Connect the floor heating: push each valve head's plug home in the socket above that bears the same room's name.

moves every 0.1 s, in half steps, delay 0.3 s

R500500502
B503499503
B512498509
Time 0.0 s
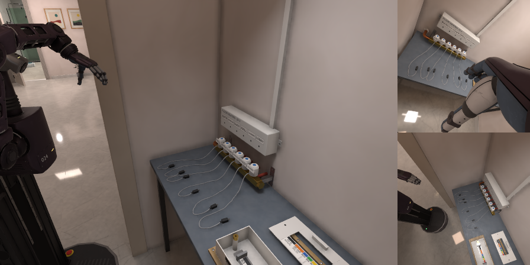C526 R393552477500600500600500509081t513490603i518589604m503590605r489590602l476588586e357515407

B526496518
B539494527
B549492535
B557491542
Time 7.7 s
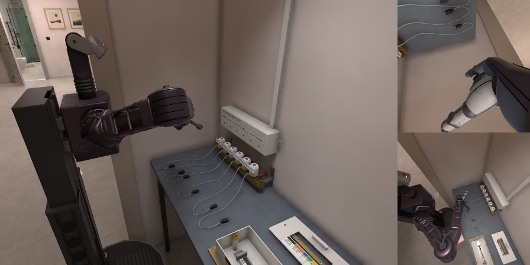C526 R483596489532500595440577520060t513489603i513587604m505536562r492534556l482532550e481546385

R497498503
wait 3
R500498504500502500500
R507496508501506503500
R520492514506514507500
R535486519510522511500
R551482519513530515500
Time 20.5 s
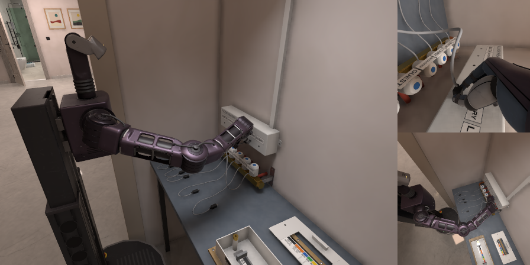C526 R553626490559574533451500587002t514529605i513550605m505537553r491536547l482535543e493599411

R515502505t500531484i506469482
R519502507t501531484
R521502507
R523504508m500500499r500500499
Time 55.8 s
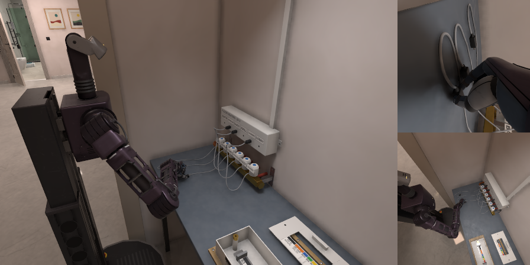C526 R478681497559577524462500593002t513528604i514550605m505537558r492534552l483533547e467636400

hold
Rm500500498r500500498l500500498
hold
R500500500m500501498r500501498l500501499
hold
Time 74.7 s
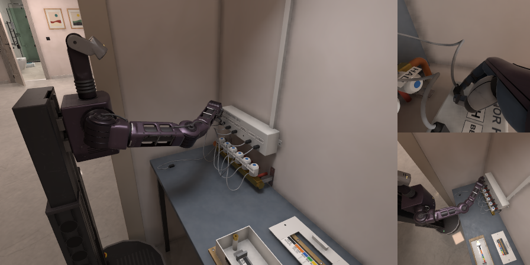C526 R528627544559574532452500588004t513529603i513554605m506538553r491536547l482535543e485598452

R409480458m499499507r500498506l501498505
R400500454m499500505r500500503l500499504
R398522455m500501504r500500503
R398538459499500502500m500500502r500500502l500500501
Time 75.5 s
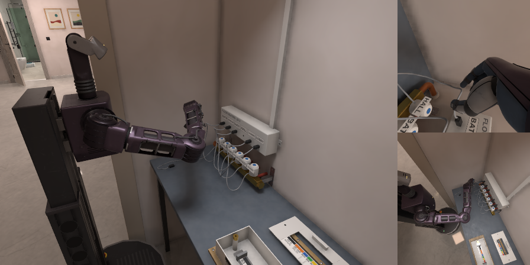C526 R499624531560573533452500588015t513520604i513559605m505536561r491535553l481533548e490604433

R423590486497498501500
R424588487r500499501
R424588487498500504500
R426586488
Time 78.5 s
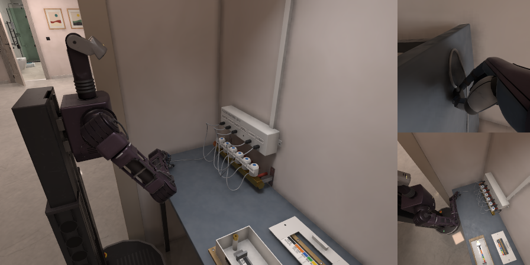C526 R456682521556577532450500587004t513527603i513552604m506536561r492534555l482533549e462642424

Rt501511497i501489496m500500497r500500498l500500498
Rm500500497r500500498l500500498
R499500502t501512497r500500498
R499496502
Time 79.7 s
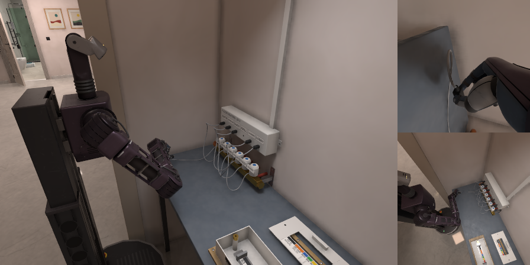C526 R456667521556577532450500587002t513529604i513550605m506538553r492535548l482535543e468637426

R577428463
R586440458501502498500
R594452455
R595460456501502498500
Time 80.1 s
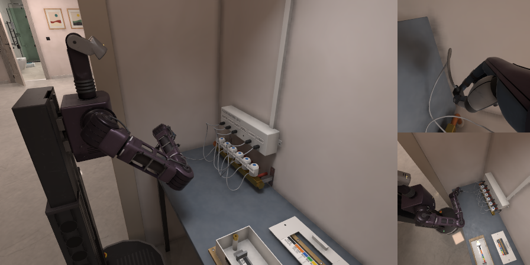C526 R467644516556576533450500587002t513529604i513550605m506538553r492535547l482535543e479627424

R598462455
R599462453501502498500
R599462453
R598464455501502498500
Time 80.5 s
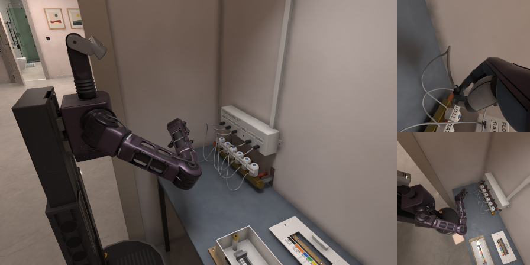C526 R484636508557576532451500587002t513529604i513550605m506538553r492535547l482535543e486615411

R600468465
R605472474
R606484494499500497500
R607496512
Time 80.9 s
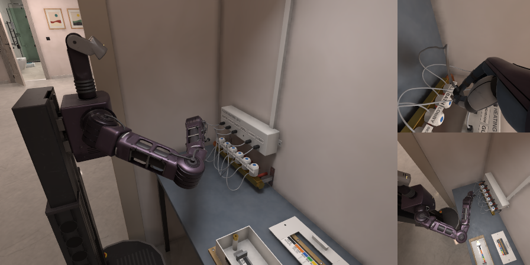C526 R508627497558575532452500588002t513529604i513550605m506538553r492535547l482535543e489604399

R598506530501502498500
R588512539
R565512535
R545508527
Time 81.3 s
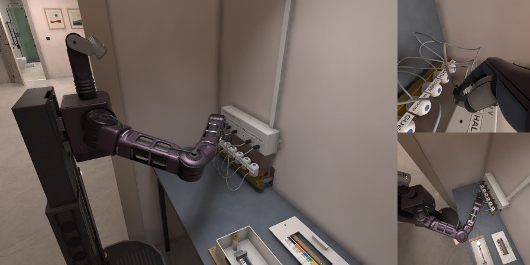C526 R530625496559574532452500588002t513529604i513550605m506538553r492535547l482535543e491599401

R522504515
hold
hold
hold
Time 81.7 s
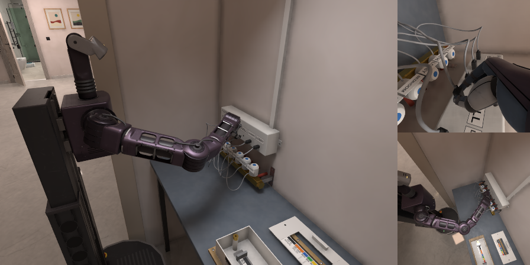C526 R543627502559574532453499588002t513529604i513550605m506538553r492535547l482535543e493599414

hold
hold
R495500502
hold
hold
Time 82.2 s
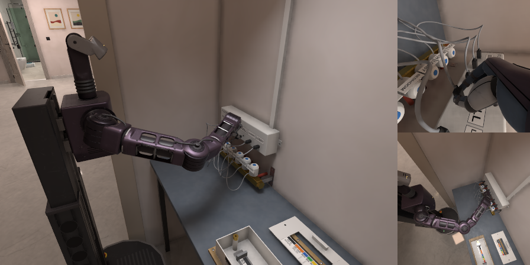C526 R544627502559574532453500588002t513529604i513550605m506538553r492535547l482535543e493599415

hold
R503496503
R506496505499500502500
R507496508
R507498508
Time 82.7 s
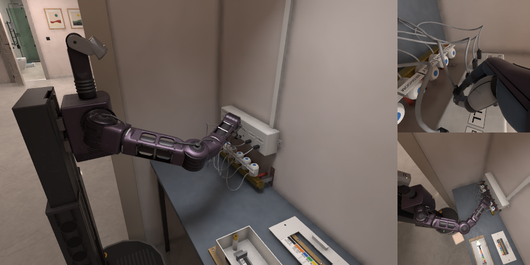C526 R544627502559574532453500588002t513529604i513550605m506538553r492535547l482535543e493599415

R508498506
R509498504
hold
hold
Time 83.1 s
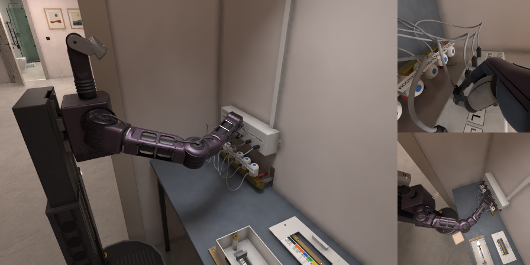C526 R545627503558575532453500588002t513529604i513550605m506538553r492535547l482535543e493598417

hold
R506500501
R507498499
R506500501
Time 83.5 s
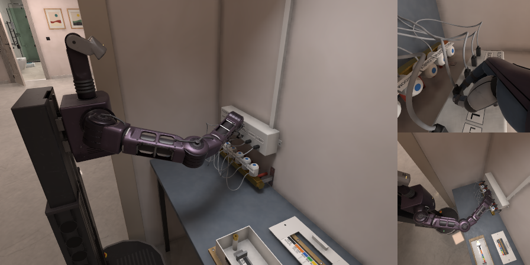C526 R546627504558575532453500588002t514529604i513550605m506538553r492535547l482535543e493598419

R505500504
hold
hold
hold
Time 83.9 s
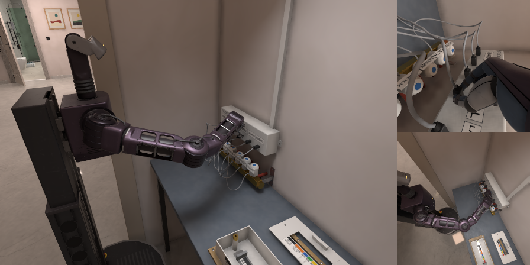C526 R546627503558575532452500588002t514529604i513550605m506538553r492535547l482535543e493598419

R507502503t500519492i504480491
R511504505t501526487i505473486
R515504507t501527487r499501500
R517502506i506472485
R519502507
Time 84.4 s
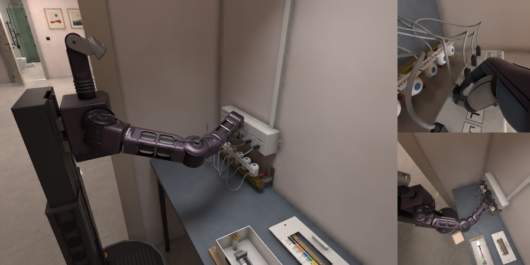C526 R546627504558575532453500588002t514529604i513550605m506538553r492535547l482535543e493598419

R521504507
hold
Rt501527486
hold
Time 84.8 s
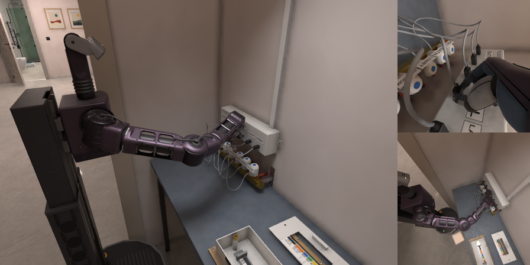C526 R547627504558575532452499588001t515530603i514550604m506538553r491536547l482535543e493598421

hold
hold
R506504501
R500502500
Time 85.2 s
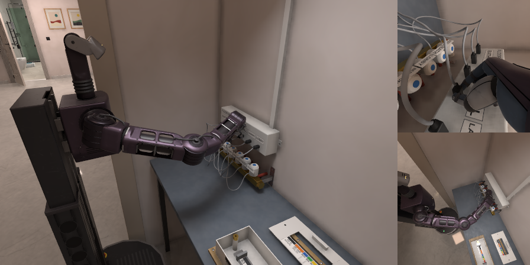C526 R548627504558575532452499588001t516531603i513550604m506538553r491536547l482535543e493598422

R498502499
R496500498
R496500498
hold
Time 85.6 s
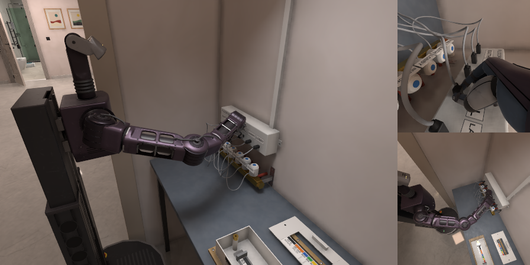C526 R548627504558575532452499588001t516531603i513551605m506538553r491536547l482535543e493598421

hold
R494500499
R492498498
R492498498
hold
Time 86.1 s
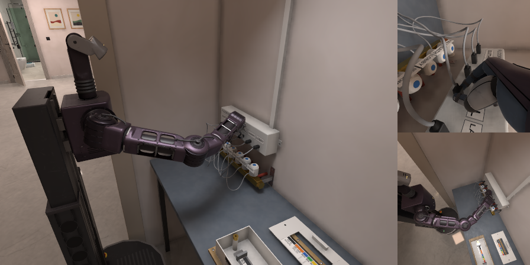C526 R548627504559574532453499588001t515531603i513551605m506538553r491536547l482535543e493598420

hold
R494498499t502514495i503485494
R496498500t501500500i500499500
R497498501t500498500i500502500
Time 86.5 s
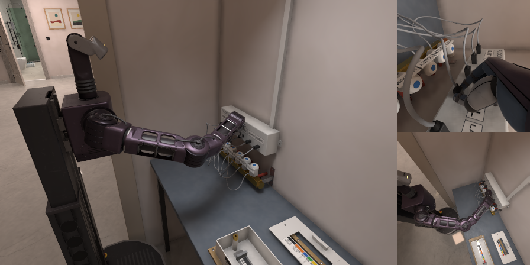C526 R548627504559574532453499588001t514531603i513551605m506538553r491536547l482535543e493598419

R497496501t500500499i500501500
R490486498t500498500i500502500
R477476492t500496500i500503500e504486473
R459466483t499484501i500513500m500500502r500498502l500500502
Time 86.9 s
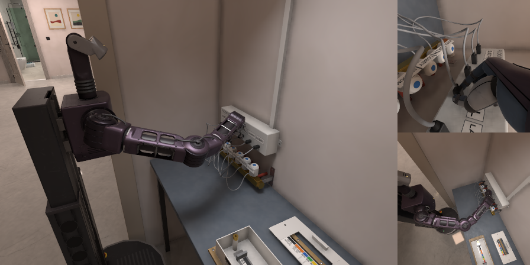C526 R548627504559575532453500588004t514529603i513553605m506538553r491536547l482535543e493598420

R443462476i500511500m500500505r501497503l500499502
R426474466t499489501r500499504l501498505
R415490461t499496500m500500505r500500503l500499503
R409504454m500500504r500500502
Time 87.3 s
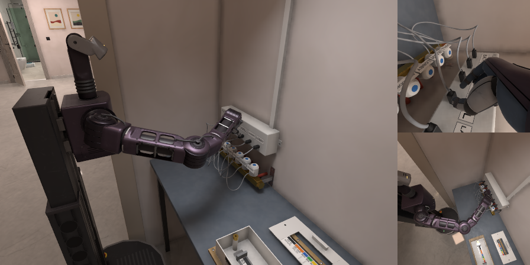C526 R542622502559574532453500588016t514520604i513560605m506537554r491535548l482535543e494596415

R411512450m500499504r500500502l500500501
R419522441l500500501
R429528434r500500502
R441536427l501500501
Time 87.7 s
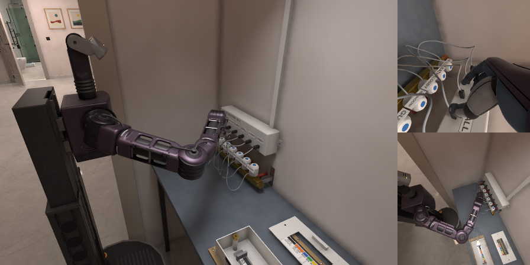C526 R526620493559574532453500588025t513513604i513565605m506537560r492534552l481533547e492596400

R449540424r500500502l501500501
R459540426l501500501
R468536437r500500502l500500501
R474530451l500500501
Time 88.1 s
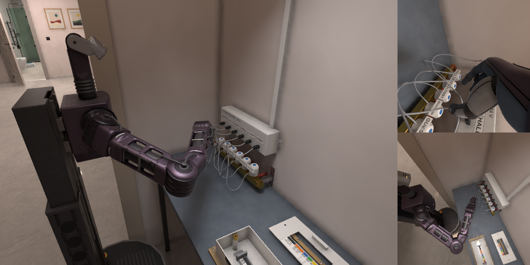C526 R512627478559574532453500588025t513513604i513565605m506536562r492534554l482533548e485598383

R481522465
R491512482
hold
R499500502
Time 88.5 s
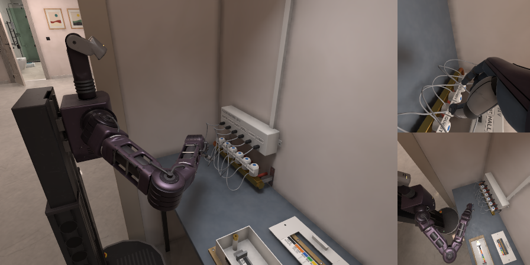C526 R506633467559574532453500588025t513513604i513565605m506536562r492534555l482533549e476597370

hold
hold
hold
hold
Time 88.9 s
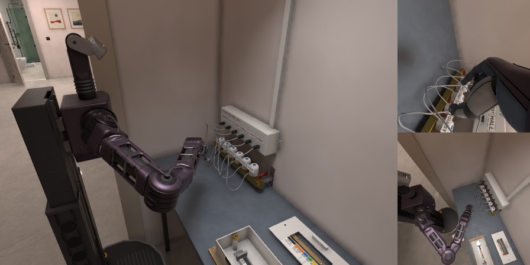C526 R505634464559574532453500588025t513513604i513565605m506536562r492534556l482533550e474596368

R499500502
hold
hold
hold
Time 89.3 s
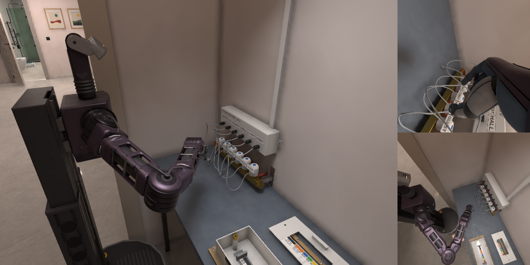C526 R505634464559574532453500588025t513513604i513565605m506536562r492534556l482533550e474596368

hold
hold
hold
hold
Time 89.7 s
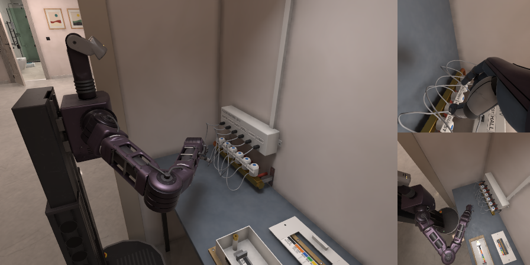C526 R506634464559574532453500588025t513513604i513565605m506536562r492534556l482533550e475596368

done
